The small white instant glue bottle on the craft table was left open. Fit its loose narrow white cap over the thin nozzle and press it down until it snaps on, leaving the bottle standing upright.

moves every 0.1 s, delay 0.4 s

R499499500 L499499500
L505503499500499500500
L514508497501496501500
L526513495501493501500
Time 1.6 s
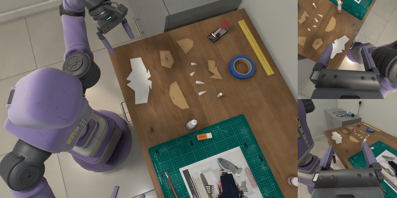C574 R488668234527507596595481475068e430694202 L480651340545573449427497431068e432663380

L538517493501491501500
R498500500 L545518492501490501500
L546518492501490501500
L546519492502489501500
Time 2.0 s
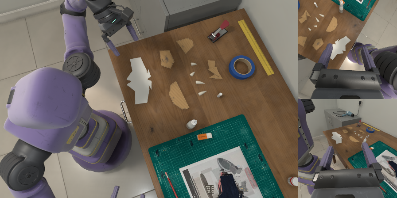C574 R488667234527507596595481475068e430694202 L485654339546574452430497428068e433663380

L546519492502489501500
L546519492501489501500e539492498
L545519492501489500500e543498494
L545520491501489500500
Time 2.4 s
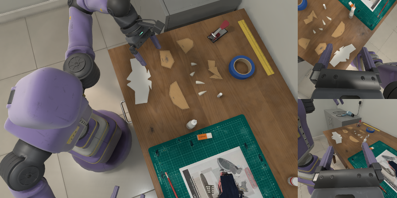C574 R488668234527507596595481475068e429694202 L505662336550576460441496419068e441658382

L545521491502489501473
L544522492502489501500
L543524492501489501500
L542525493501489500500
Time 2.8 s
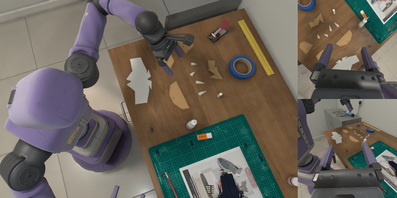C574 R488668234527507596595481475068e429694202 L526671332554579470455496411068e458654381

L541527493502489500500
L539530493502489501500
L537533494502489501500
L534536496502489501500
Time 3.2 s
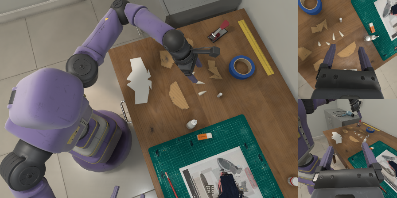C574 R488668234527507596595481475068e429694202 L549684328556581481472497404041e480657372

L531538496501489500500
L524537497501490500500
L517534499501492500500
L511527500501493500500
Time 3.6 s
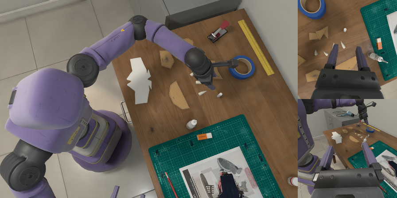C574 R488668234527507596595481475068e429694202 L566699326555583492488499401041e493664361

L506519500501495500500
L502511500
hold
hold
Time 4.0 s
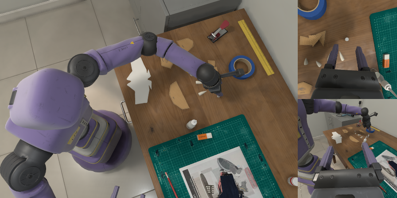C574 R488668234527507596595481475068e429694202 L575713325555584499499499400041e498669353

hold
hold
hold
L497498500
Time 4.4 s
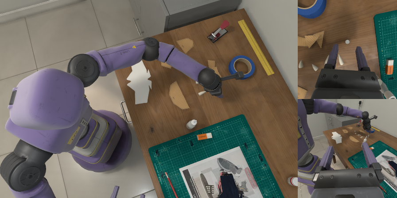C574 R488668234527507596595481475068e429694202 L577717326555584501502500400041e499671349

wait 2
L499500500
L501505499
L503511499
L505517499
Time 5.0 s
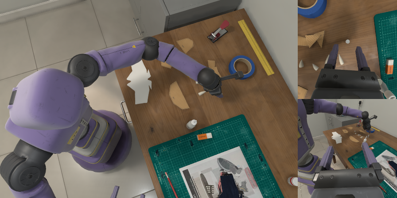C574 R488668234527507596595481475068e429694202 L576717326555584501502500400041e499671350

L506521499
L505520499
L503516499
L501512499
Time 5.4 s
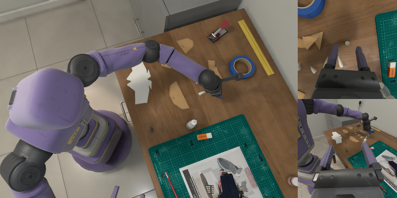C574 R488668234527507596595481475068e429694202 L578721325554584501502500400041e500673348

L500508500500499500460
L499504500
hold
hold
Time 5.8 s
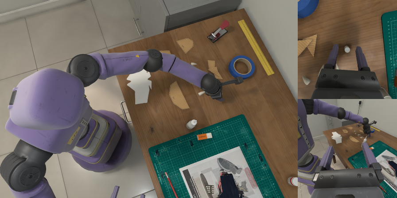C574 R488668234527507596595481475068e429694202 L581730325554584501502500400041e502676341

L497499500
hold
hold
hold
